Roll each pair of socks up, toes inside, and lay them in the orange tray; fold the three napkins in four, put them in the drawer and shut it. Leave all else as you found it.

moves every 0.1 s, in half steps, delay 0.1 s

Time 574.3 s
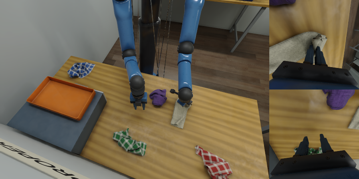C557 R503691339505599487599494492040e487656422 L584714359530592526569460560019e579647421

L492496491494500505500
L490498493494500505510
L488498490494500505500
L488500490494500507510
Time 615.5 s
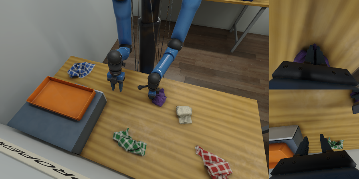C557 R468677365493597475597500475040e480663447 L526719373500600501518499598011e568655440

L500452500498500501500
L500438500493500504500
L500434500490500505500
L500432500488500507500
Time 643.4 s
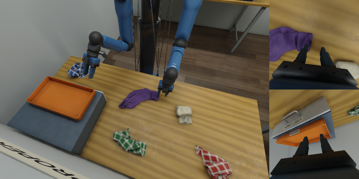C557 R424658380463579451580500439040e483663457 L545708374491600502596509475044e578659446

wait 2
L493500502
L486502506501500502503
L475506507501498502500
L470512510501498504504
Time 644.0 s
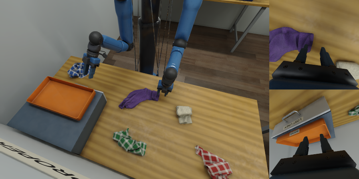C557 R424658379463579451580500439040e483663457 L543709374491600503596509475044e578659447

L473518509501498504500
L479526508501498502500
L486528504
L493526502
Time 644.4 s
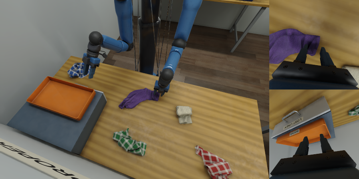C557 R424658380463579451580500439040e483663457 L537713376489599503597512477044e577659447

L498518499
L500510500
L500504500
hold
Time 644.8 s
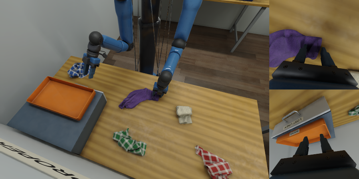C557 R424658379463579451580500439040e483663457 L537717376488599503597512477048e576659447

hold
hold
L500502500
L500508500
L500512500
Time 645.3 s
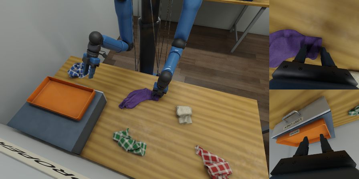C557 R424658379463579451580500439040e483663457 L536717376488599503597512477048e576659447

L500514500
L500512500
L500510500
L499508502502500501496
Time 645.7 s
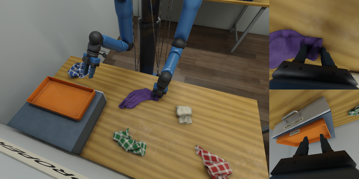C557 R424658380463579451580500439040e483663457 L536719376489599503597512477048e576658447

L498506501
L495506503499500502494
L493506502
L493504504502500501494
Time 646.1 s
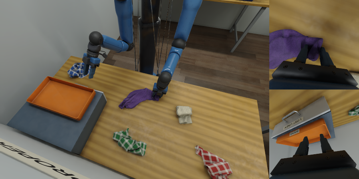C557 R424658379463579451580500439040e483663457 L536719376489599503597512477042e576659447

L491504504
L493504502500500500494
L493504502
L495504503500500500494
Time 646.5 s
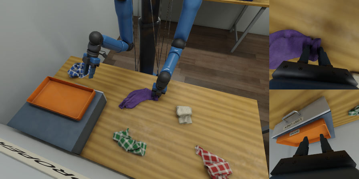C557 R424658380463579451580500439040e483663457 L535719376489599503597512477031e576659447

L495506503
L498506501500500500494
L495504503
L495506503500500500495
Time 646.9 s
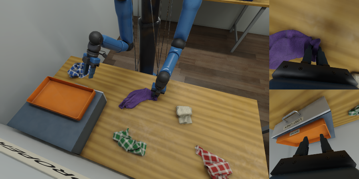C557 R424658380463579451580500439040e483663457 L533719377488599503596512477019e575658447

L495506503
L497504503501500498495
L495506503
L498506501501500498497
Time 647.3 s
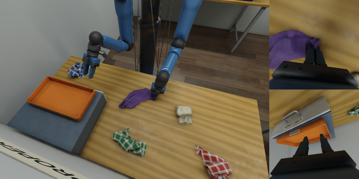C557 R424658380463579451580500439040e483663457 L532719377488599503596512477010e575658447

hold
L499504502500500500497
hold
hold
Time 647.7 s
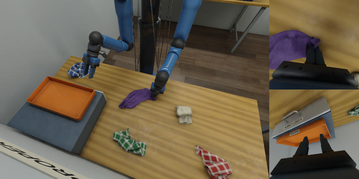C557 R424658380463579451580500439040e483663457 L532719377488599503596512477007e575658446

L501506502
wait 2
L500500500501500498500
L499498502500500494500
L499492502499500489500
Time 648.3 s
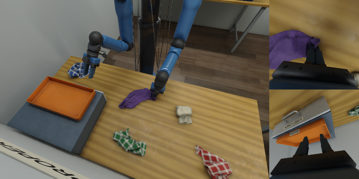C557 R424658380463579451580500439040e483663457 L532719377489599503597511477007e575658446

L499482502496500484500
L496474501495498480500
L491472502494498477500
L487476502495498476500
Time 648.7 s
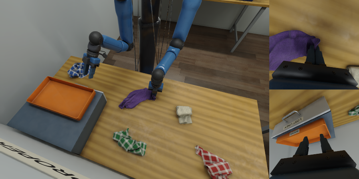C557 R424658380463579451580500439040e483663457 L531715377502600500597498477006e572658446

L484482506495498476500
L482488505495498476500
L480498505495498476500
L478506504496496478500
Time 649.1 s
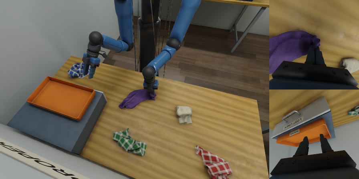C557 R424658379463579451580500439040e483663457 L528711378520598496596479479006e566656444

L480512505495496480500
L484514504497498482500
L487514502498498487500
L491512502498498491500
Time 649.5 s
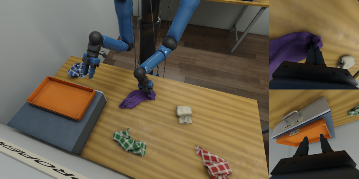C557 R424658379463579451580500439040e483663457 L523714379534594494592465482006e559652441

L496508501
hold
hold
hold
L499498502
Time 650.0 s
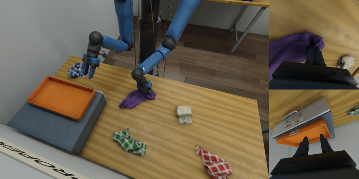C557 R424658379463579451580500439040e483663457 L523715379537593494591463483006e556651440

L498498501499500502504
L496496501501500504500
L494494500500500506515
L491494502502500509500
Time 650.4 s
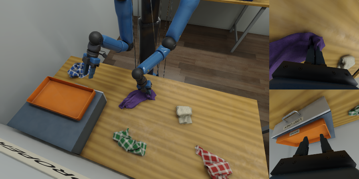C557 R424658379463579451580500439040e483663457 L522715379535594494592465483015e556651440

L489494503501500511510
L489496503502500513500
L487496502502500513510
L483496501502500513500
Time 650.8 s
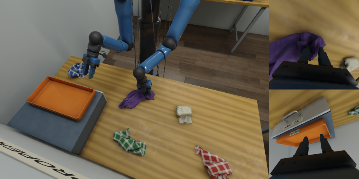C557 R424658379463579451580500439040e483663457 L519714380526596495595473482038e558652441

L480496503502500513510
L482498505502500513500
L482498505502500513504
L482496503503500511500
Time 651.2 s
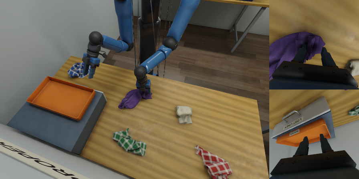C557 R424658379463579451580500439040e483663457 L515713380517599497597483482055e559653441

L484494504503500511500
L487490502501500511500
L493484502501500511504
L502478499503500511500
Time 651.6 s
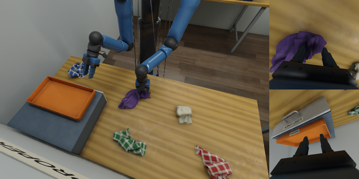C557 R424658379463579451580500439040e483663457 L512711381509600498598491482059e560653442

L513474498503498511500
L526476495502500513500
L537484494502500513504
L544492492501500511500
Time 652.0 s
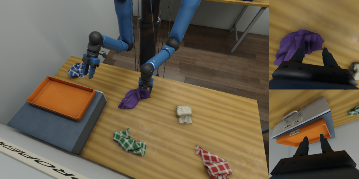C557 R424658379463579451580500439040e483663457 L516706380499600500598501482063e564655443

L546496492502500509500
L542498491502500507500
L538500492502500507500
L526500495
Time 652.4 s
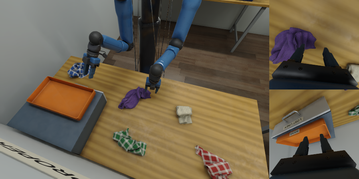C557 R424658380463579451580500439040e483663457 L525706378492600501598508482063e571657445

L515500498501500502500
L506500500
hold
hold
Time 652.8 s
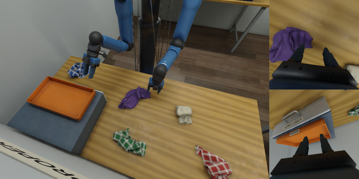C557 R424658379463579451580500439040e483663457 L529706378490599502598510482063e573658446

hold
L493498502498498499500
L484498504498498499494
L471500508499496498500
L457500513499492496500
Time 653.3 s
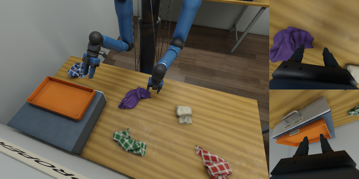C557 R424658379463579451580500439040e483663457 L527706378490600501598510483063e573658446

L447500518500490494494
L442500521500490494500
L445504518499490496494
L454510514499492496500
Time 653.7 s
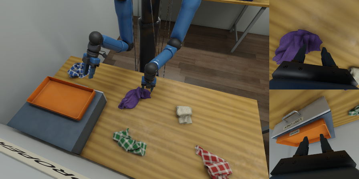C557 R424658379463579451580500439040e483663457 L516706382494600500599506489051e567656445

L468516510499496496494
L480522505499498496500
L489526503499498496494
L492524500
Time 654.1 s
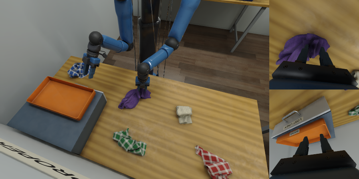C557 R424658380463579451580500439040e483663457 L508709384498600500600502493039e562655444

L494516500501500498494
L493508502
L493504502500500500494
L494500500
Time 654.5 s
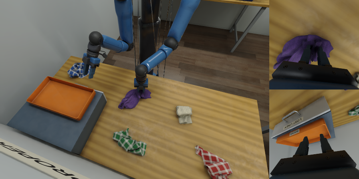C557 R424658379463579451580500439040e483663457 L507713384500600500600500494027e561654443

L494500500500500500494
L492500500
L492500500500500500494
L494498500
